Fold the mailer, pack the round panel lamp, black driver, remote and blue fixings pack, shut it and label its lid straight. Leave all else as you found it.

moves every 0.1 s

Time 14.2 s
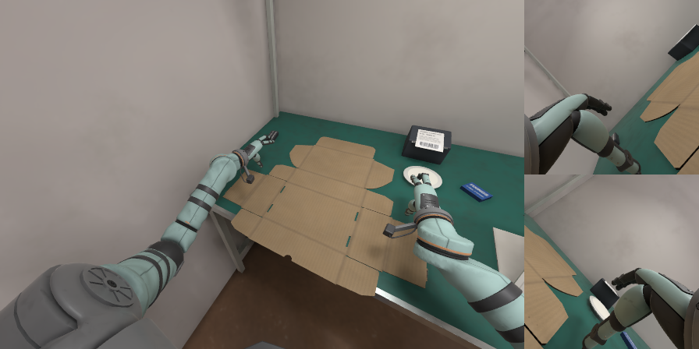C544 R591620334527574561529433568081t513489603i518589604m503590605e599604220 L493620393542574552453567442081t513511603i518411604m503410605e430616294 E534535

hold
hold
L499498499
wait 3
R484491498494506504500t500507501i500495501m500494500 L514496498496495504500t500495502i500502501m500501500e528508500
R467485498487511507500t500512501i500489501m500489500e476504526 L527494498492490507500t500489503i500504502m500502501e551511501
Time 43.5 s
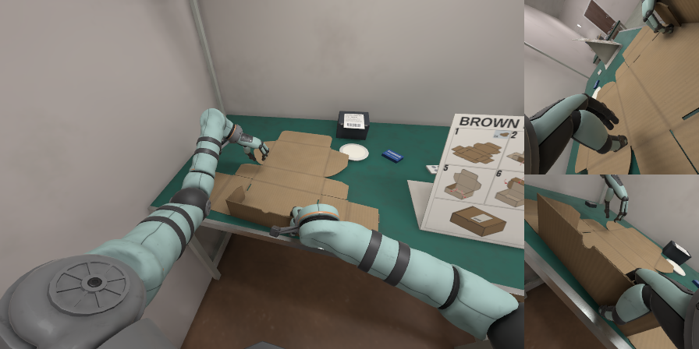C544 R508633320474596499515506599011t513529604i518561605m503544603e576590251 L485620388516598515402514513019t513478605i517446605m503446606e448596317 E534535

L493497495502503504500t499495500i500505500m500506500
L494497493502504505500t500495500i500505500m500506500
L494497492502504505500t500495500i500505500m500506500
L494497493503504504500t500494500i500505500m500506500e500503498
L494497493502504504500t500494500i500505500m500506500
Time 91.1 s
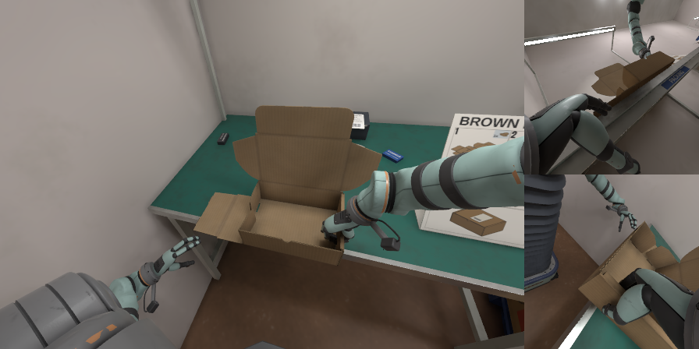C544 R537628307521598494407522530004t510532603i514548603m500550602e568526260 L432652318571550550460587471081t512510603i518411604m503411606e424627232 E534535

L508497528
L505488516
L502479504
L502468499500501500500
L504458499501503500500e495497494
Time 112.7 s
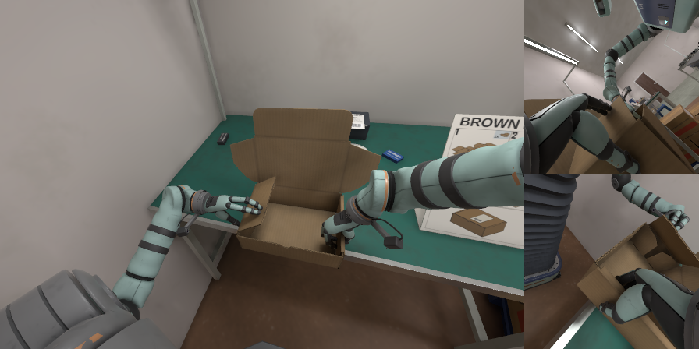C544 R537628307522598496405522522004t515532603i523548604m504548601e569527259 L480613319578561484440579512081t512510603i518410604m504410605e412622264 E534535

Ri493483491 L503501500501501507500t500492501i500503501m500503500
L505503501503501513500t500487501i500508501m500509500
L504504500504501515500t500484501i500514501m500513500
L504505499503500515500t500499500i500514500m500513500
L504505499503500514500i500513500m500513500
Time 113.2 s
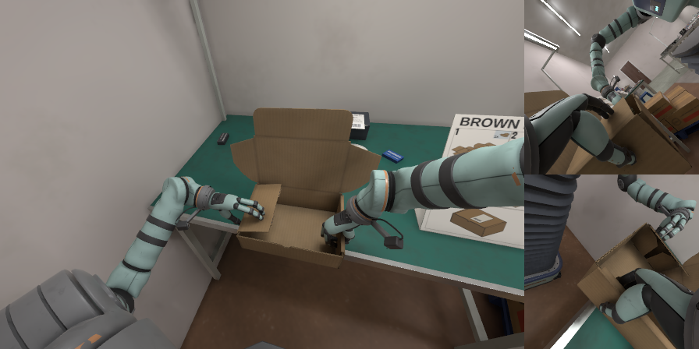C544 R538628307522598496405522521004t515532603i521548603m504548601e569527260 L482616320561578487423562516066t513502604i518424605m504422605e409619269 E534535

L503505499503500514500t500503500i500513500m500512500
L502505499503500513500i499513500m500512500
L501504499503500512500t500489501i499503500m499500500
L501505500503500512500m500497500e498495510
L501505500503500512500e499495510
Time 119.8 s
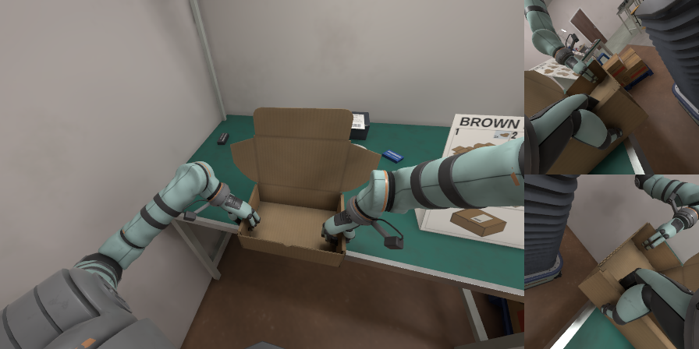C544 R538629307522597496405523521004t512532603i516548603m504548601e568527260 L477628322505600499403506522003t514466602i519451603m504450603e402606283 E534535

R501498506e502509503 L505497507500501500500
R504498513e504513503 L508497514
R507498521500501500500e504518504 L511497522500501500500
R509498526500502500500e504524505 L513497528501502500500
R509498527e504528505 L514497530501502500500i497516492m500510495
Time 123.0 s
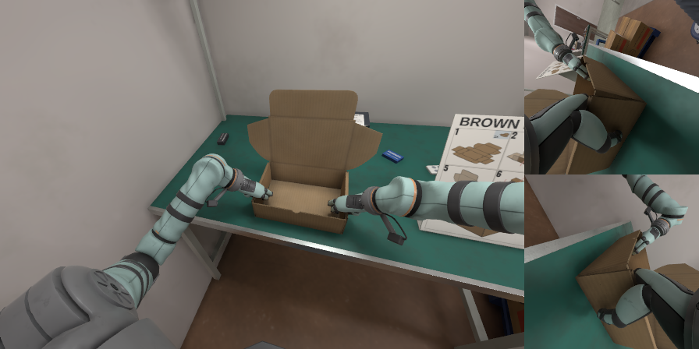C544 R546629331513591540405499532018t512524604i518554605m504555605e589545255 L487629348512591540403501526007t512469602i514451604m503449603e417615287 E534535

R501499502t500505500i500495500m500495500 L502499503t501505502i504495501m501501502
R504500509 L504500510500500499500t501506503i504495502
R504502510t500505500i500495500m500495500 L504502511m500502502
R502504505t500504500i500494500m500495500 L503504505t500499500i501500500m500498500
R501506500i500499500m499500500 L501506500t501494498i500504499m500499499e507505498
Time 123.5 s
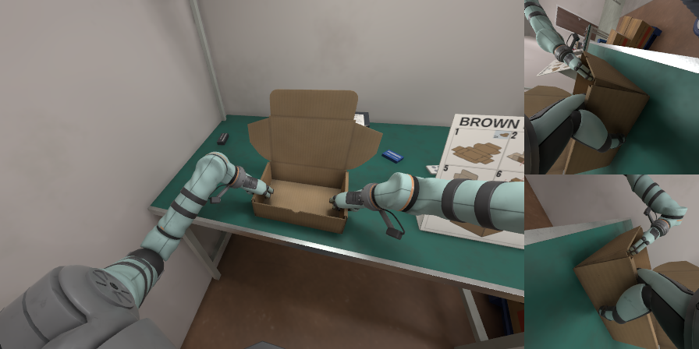C544 R547630334512591540405499532008t513529605i518549606m504549605e588548256 L488631352513591540403502526014t513474604i518447605m503450605e420615289 E534535

R500508498t500504499i500498499m500500499 L500508499t501492498i500505499m500501499
R501511498t501507498i499497498m500499499 L499511500
R501515499 L500515500
R501516500t502507498i500495499m500497500 L500516501t501495499
hold
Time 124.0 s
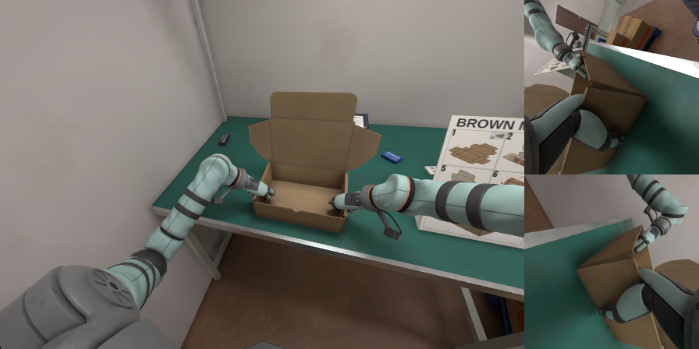C544 R548632336513591539406499533006t511529605i517547605m503548605e587551259 L489632354511591539403501525009t512472604i518451604m503451604e422617292 E534535

hold
hold
R502514501
hold
hold
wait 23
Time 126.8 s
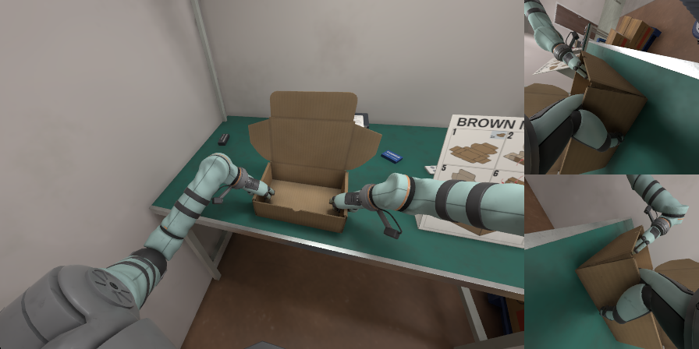C544 R548632336513592538406499533006t511529605i518547605m503548605e587551259 L489632353511592538403501525009t511472604i518452604m503451604e422616292 E534535

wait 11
Rt502505498i499500499m500499499
Rt502491502i501517501m500505500
Rt502467500i502542497m500532500
Rt500453493i500552490m500548494
Rt500453485i499542486m500550487
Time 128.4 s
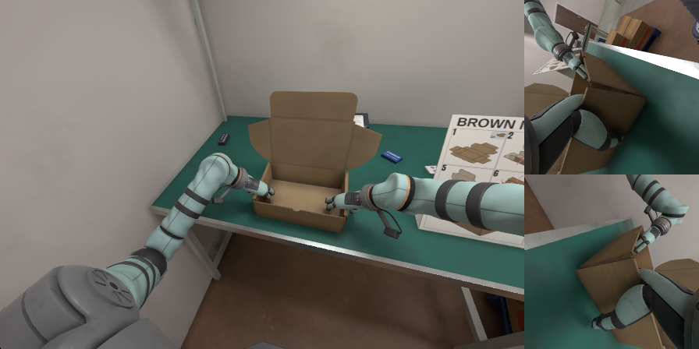C544 R548632336512592538406499533066t512502606i519585604m503576606e587551259 L489632353511592538403501525008t511472604i518452604m503451604e422616292 E534535

Rt500468484
Rt501484489i499510493
Ri500506495m500508495
Rt500497498
Rt500499498i500502498
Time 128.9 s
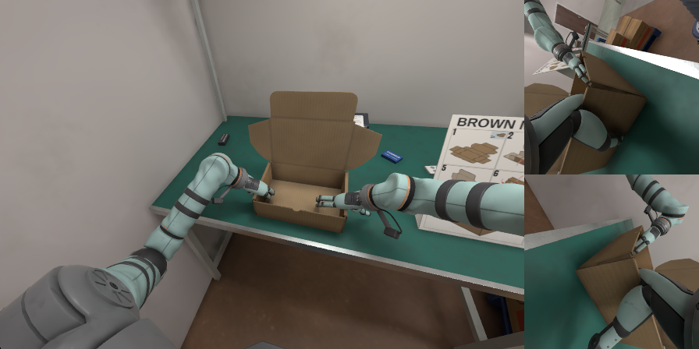C544 R548632336512592538406499533081t513469590i518610590m503610592e587551259 L489632353511592538403501525008t511472604i518452604m503451604e422616292 E534535

R502506501t500501501i500499501m500499501 L499510503t502495499m500499500
R502485501t500503501i500497502m500497501 L499502504t501501500i500495501m500495501
R502463502t500502501i500499500m501499500 L500495504503502498500t501509501i500489501m500489501
R500449500t500502502i500498502m500498501 L500493502t500512501i500486501m500488501
R498445497t500499500i500500501m500500501 L499489498501501499500t500511500m500491500
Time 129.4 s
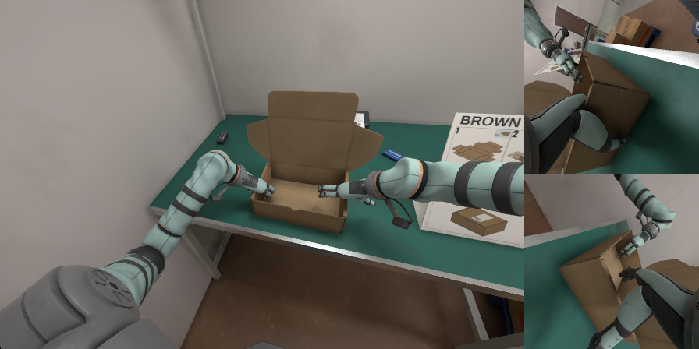C544 R547618334513591539405499532081t513471591i518608591m503609592e588538253 L488630352512591540404501527025t513479605i518442605m503441605e419615290 E534535

R496445495500499501500t500500501i500500501 L499482497498500501500t500506500i500495500e500492510
R494447494499499503500i500499501m500500501 L500476499493500502500
R490450493497498505500i500499500 L502471501486500504500
R486452491494497506500m500499500 L501466500488500503500
R480456488492495508500 L499461493504500497500e493488507
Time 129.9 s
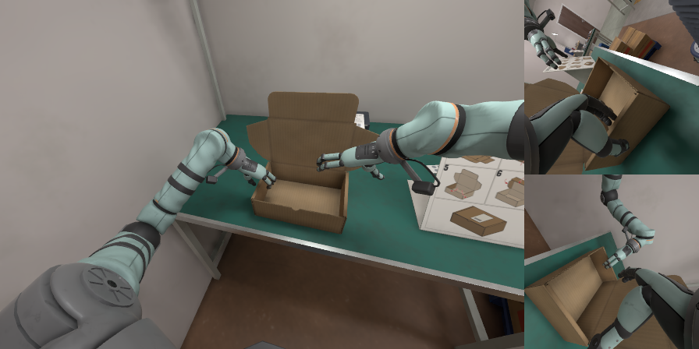C544 R543590331506593536405495530081t513472592i518607592m503608594e587520248 L488616352508596526404501526035t512485605i518437605m503437605e417603302 E534535

R474459485490494510500t500500499 L499465481513500491500e491507487
R468465481488493512500 L500483465504501487500e490518474
R464472479486493514500 L500499454494503485500e491523466
R461482478484492515500 L501507451490504485500e492525461
R466490481486492514500 L501509451489504485500e495525458
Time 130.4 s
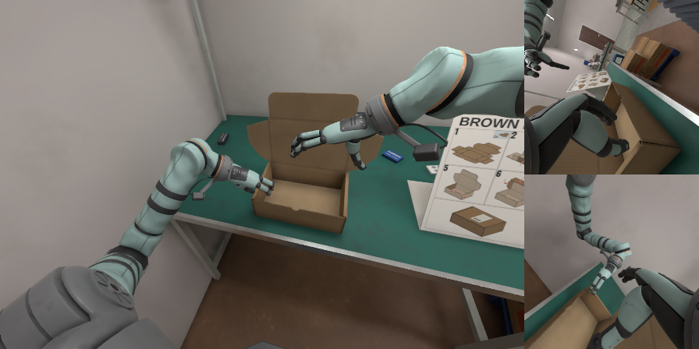C544 R524573321482597513404479520081t513472591i518607592m503607593e584517249 L489609334531591528407523529035t512485605i518437605m503437605e412611288 E534535

R481496489492496508500 L501509451488504485500e497524454
L501508450488504484500
L501508449489504484500
L501508449489504485500
L501509450489504485500e507512444
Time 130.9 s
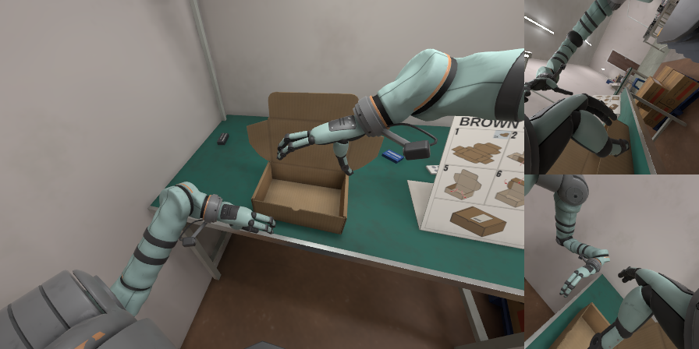C544 R519572318475597505405474519081t513472591i518607592m503607593e584519250 L490613307557582507420554527035t512485605i518437605m503437605e410622260 E534535

L501509451489505484500e511509441
L502509450489505484500
L502509450489504485500
L502509450490504484500e500489447
L502509450490504484500e489481456
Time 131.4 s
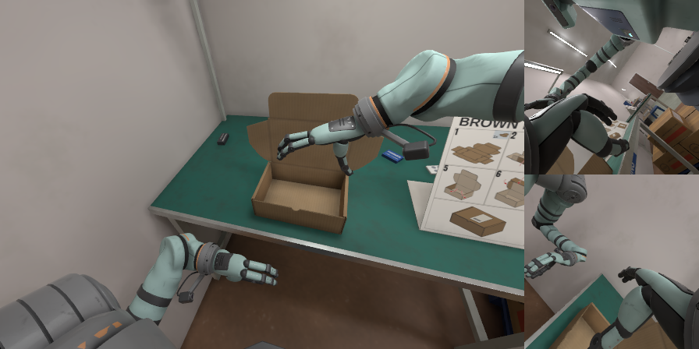C544 R519572318475597505405474519081t513472591i518607592m503607593e583519250 L492617280579561488442579519035t512485605i518437605m503437605e414622228 E534535

L501509450489504485500e483476465
L501507457491503487500e489480473
L501504476495502493500
hold
hold
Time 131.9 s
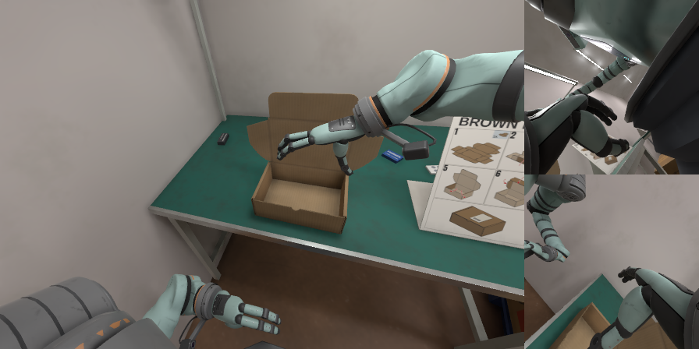C544 R519572319475597505405474519081t513472591i518607592m503607593e583520251 L492620263587543478458590511035t512485605i518437605m503437605e410614216 E534535

L500499499
hold
hold
L500500498
hold
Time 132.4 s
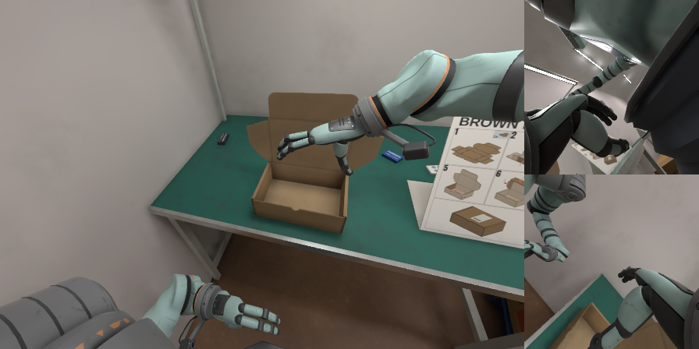C544 R519572318475597505405474519081t513472591i518607592m503607593e583520251 L492620263587544477458590511035t512485605i518437605m503437605e410614216 E534535

L500500499
hold
hold
hold
B504504505
B512511515
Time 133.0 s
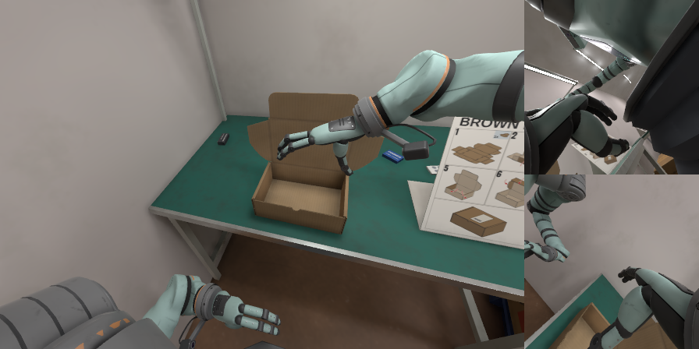C544 R519572319474597506405474519081t513472591i518607592m503607593e583520252 L492620263587544477458590511035t512485605i518437605m503437605e409614217 E534535

B522520527
B531529537
B537536545
B541540551
B544543555
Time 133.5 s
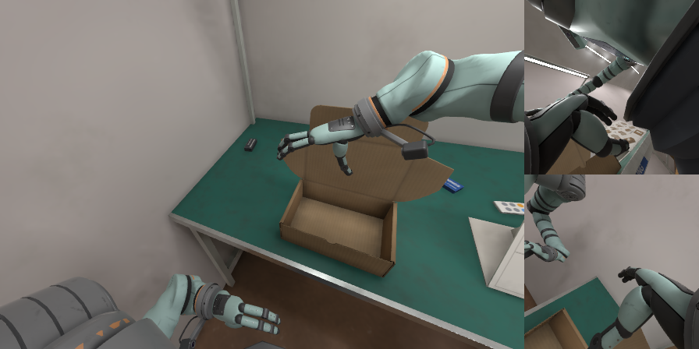C544 R519573319474597505405474519081t513472591i518607592m503607593e583520251 L492621263587544477457590511035t512485605i518437605m503437605e409614216 E534535

B543542554
B540539550
B536534544
B529527535
B520519524
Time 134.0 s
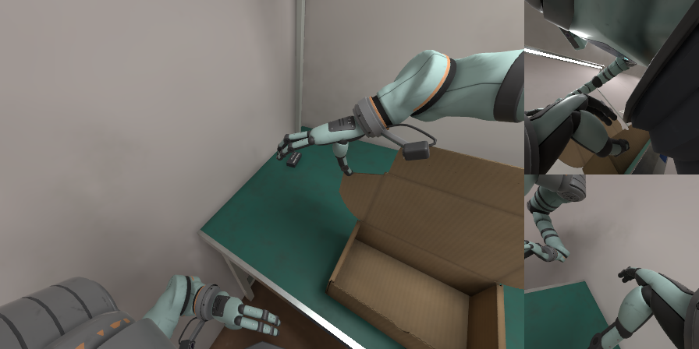C544 R519573318475597505405474519081t513472591i518607592m503607593e584519248 L492620262587543477458590511035t512485605i518437605m503437605e410613213 E534535

B510509512
hold
hold
hold
hold
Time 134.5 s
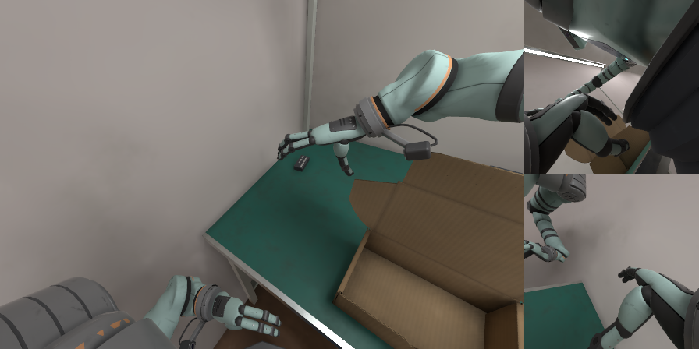C544 R519572318474597506405474519081t513472591i518607592m503607593e583520251 L492620263587544478458590511035t512485605i518437605m503437605e409614217 E534535

hold
hold
hold
hold
hold
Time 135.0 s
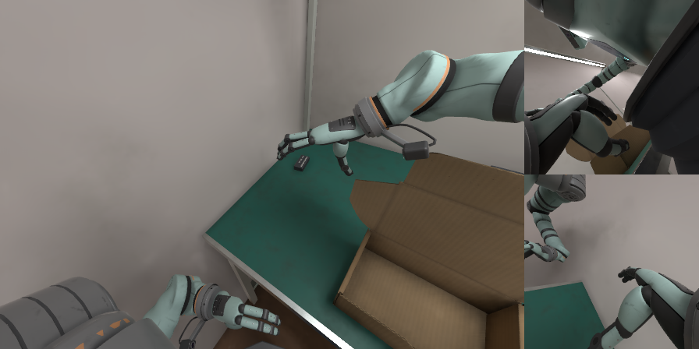C544 R519572318475597505405474519081t513472591i518607592m503607593e583520251 L492620263587544477458590511035t512485605i518437605m503437605e410614216 E534535

R506477501500502500500
R512457504500506500500
R521454508500510501500
R530461511501514501500
R540471512501517501500
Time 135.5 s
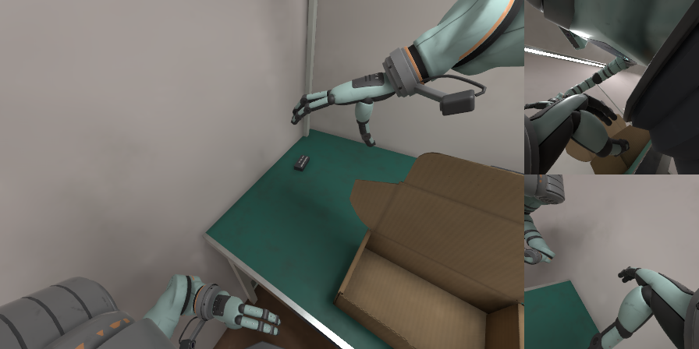C544 R528555323475596509409473532081t513472591i518607592m503607593e585512245 L492621263587544477458590511035t512485605i518437605m503437605e410614216 E534535

R546482512500519501500
R549491509500519500500
R550498506500518499500
R550504501499517498500
R550508497499516497500
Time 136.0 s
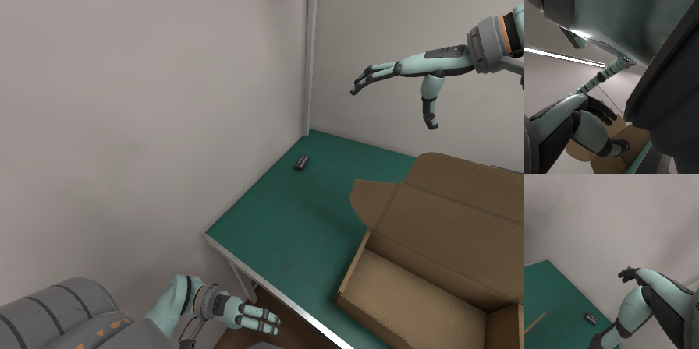C544 R555551328479596516426474561081t513472591i518607592m503607593e593509236 L492621263587544477458590511035t512485605i518437605m503437605e409614216 E534535

R549511494498515497500
R549512493498514498500
R548515491498512498500
R547517489497511497500
R546518488496511497500
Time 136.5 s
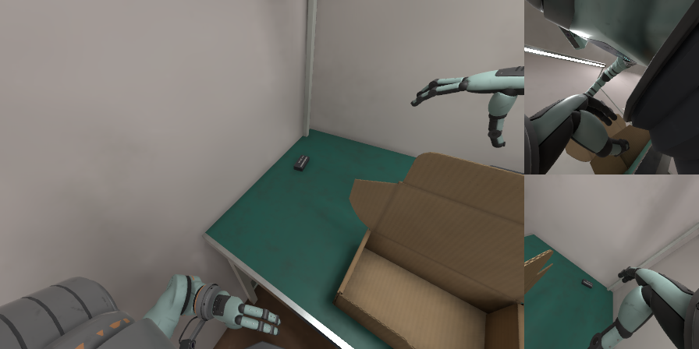C544 R582560324488598517442479579081t513472591i518607592m503607593e601510228 L492621263587544477458590511035t512485605i518437605m503437605e409614216 E534535

R544519487497511497500
R543521486497510497500
R542522486496509497500
R541524486496509498500
R540526485496508498500
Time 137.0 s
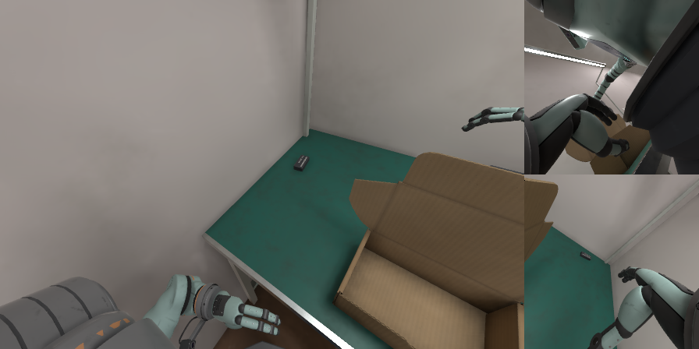C544 R606573317494599512458487590081t513472591i518607592m503607593e607514223 L492621263587544477458590511035t512485605i518437605m503437605e409614216 E534535

R539528485496508498500
R538530485496508498500
R535533486497507498500
R533535487497506498500
R530538488497506498500
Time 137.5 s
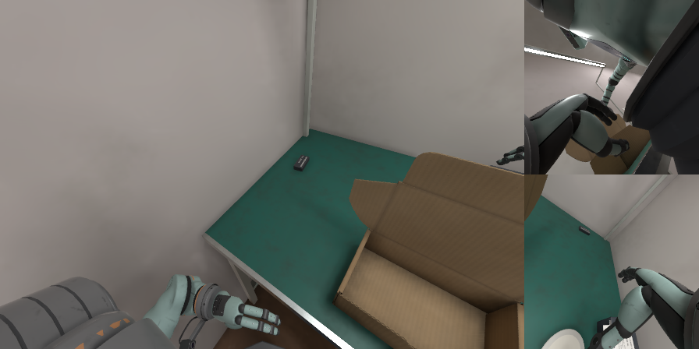C544 R627591309498600505470495595081t513472591i518607592m503607593e613523222 L492620263587544477458590511035t512485605i518437605m503437605e409614216 E534535

R526541489497505499500
R522543490498504499500
R517545492498503499500
R512547494499503499500
R508545496
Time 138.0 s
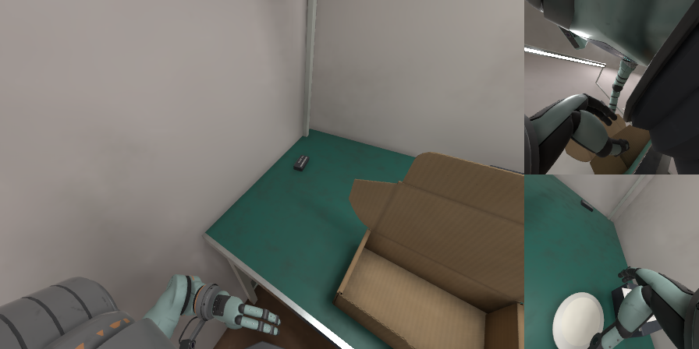C544 R638616305499600501477499597081t513472591i518607592m503607593e617540225 L492620263587544477458590511035t512485605i518437605m503437605e409614216 E534535

R504527497500501499500
R500508499
hold
hold
R499498499
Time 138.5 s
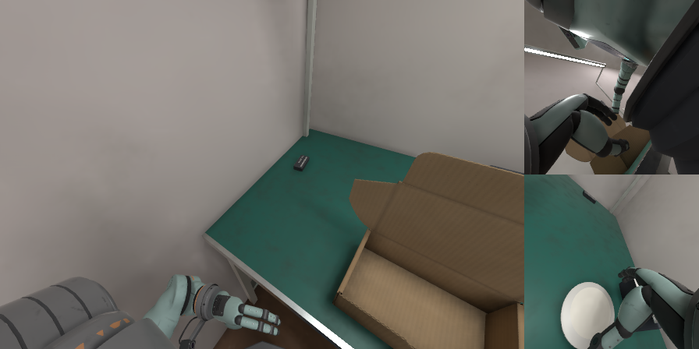C544 R640624304500600501478499598081t513472591i518607592m503607593e617545225 L492621263587544477458590511035t512485605i518437605m503437605e409614216 E534535

hold
R499498500
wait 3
R499512496500500498500
R500526493501500496500
R500527494
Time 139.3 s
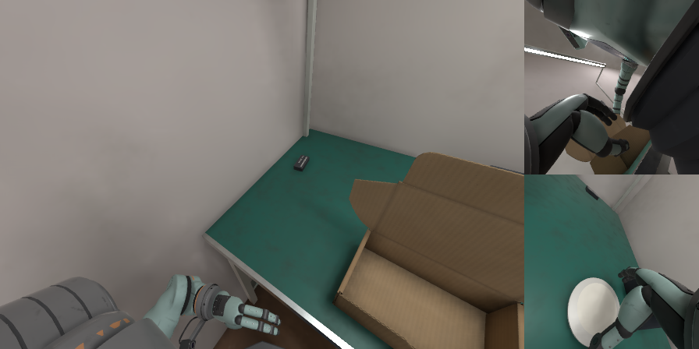C544 R640630303503600501478500598081t513472591i518607592m503607593e618548225 L492621263587544477458590511035t512485605i518437605m503437605e409614216 E534535

R500521497
R499512499
hold
hold
hold
Rt500501502i500498502m500498502
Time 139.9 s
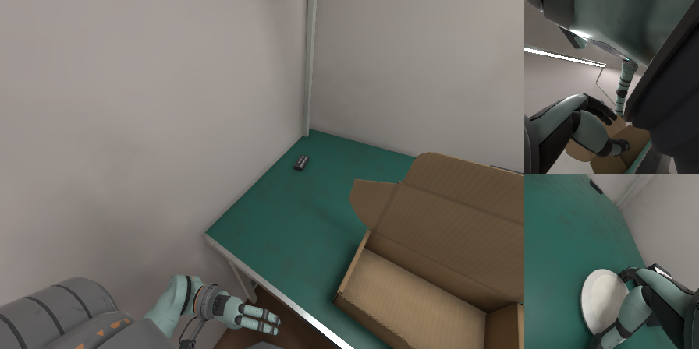C544 R640636303503600501478499598081t513472591i518607592m503607593e618553225 L492620263587544477458590511035t512485605i518437605m503437605e409614216 E534535

Rt500504504i500496504m500496504
Ri500495504m500495504
Rt500503502i500494504m500495504
Rt500502502i500498501m500494504
Rt500502501m500495503
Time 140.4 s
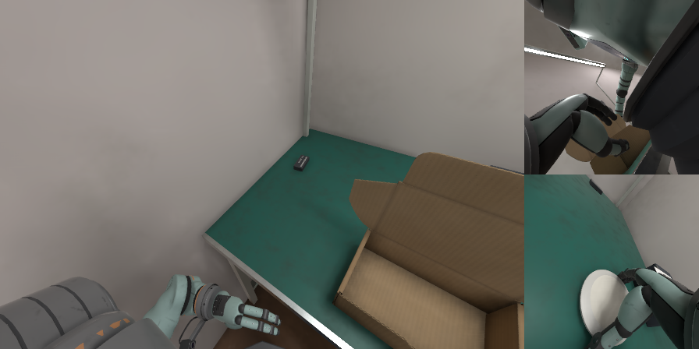C544 R640636303503600502478499598081t513476596i518603596m503600599e618553225 L492621263587544477458590511035t512485605i518437605m503437605e409614216 E534535

Rt500502502m500494504
Rt500503502m500498501
Rt500503502m500499500
Rt500503502
Rt500504502
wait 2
Rt500503501
hold
Rt500502501
Rt500504501i500496502m500496501
Rt500511504i500492504m500494502
Rt500516505i500489505m500492502
hold
R500499499t501514504
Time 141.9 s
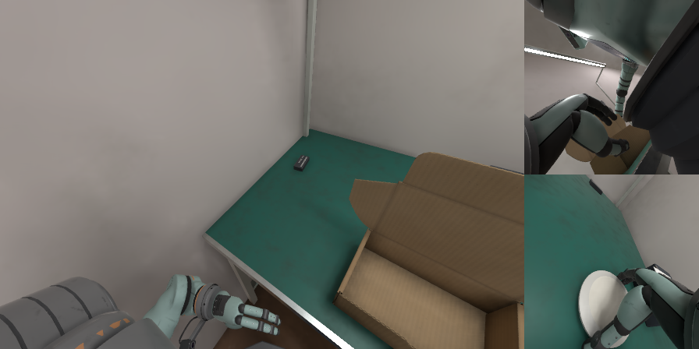C544 R640636303503600501478499598081t512485600i518599597m503598600e618553226 L492621263587544477458590511035t512485605i518437605m503437605e409614216 E534535

Ri499491504m500494502
Rm500493502
Rt500514504i499490504
R499499499
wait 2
R499498499
R499497499
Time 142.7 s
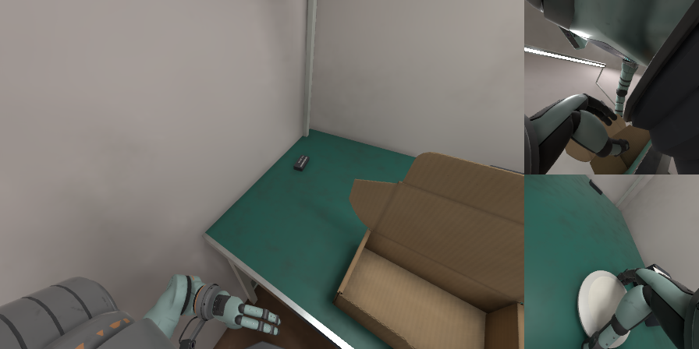C544 R640635302503600501478499598081t513485600i518599598m503597601e618552225 L492621263587544477458590511035t512485605i518437605m503437605e409614216 E534535

R500494500
R499491500
R499486499
R499478499
R499463498501500500500
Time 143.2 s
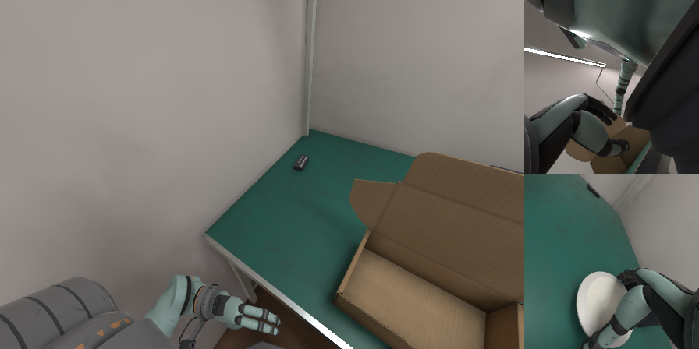C544 R640628302503600502478499598081t513485601i518599598m503597601e618548224 L492620263587544477458590511035t512485605i518437605m503437605e409614216 E534535

R498450495502500501500
R497445491504500501500
R496445487506499502500
R494447481509499503500
R492449476512499503500t499514504m502493502
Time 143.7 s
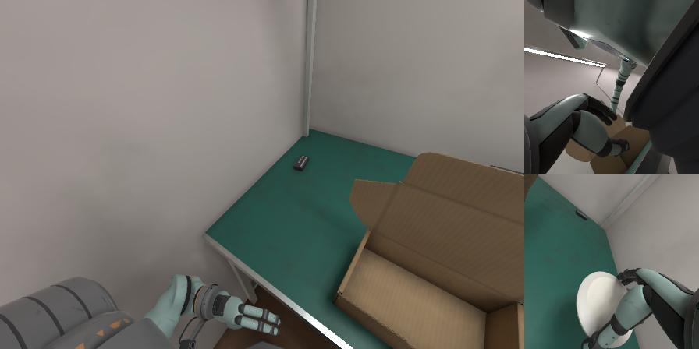C544 R638600296501599514478486596081t513485601i518599598m503597601e620530209 L492620263587544477458590511035t512485605i518437605m503437605e409614216 E534535

R490452471515498504500
R489456466517498505500
R487459462519497506500
R484463460520496506500
R481466458520496506500
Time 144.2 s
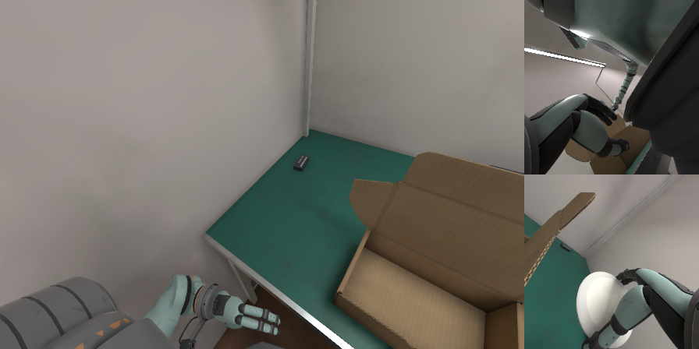C544 R631578278491588547476453585081t512485600i518598598m504596601e621529176 L492620263587544477458590511035t512485605i518437605m503437605e409614216 E534535

R478470457520495506500
R474473458519493507500
R470476460516492507500
R465480464511490505500
R459486470506487503500
